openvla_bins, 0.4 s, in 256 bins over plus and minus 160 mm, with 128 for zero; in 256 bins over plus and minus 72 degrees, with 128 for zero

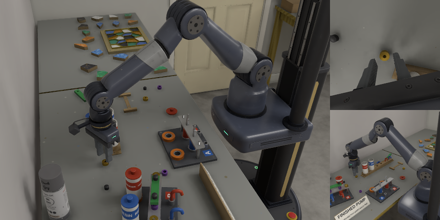R -195 144 1130, -2 82 57, -73 -40 55, 35. Base. Camera 808, 2 -82 -57

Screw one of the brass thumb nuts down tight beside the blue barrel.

128 142 137 128 128 128 80 128 128 128
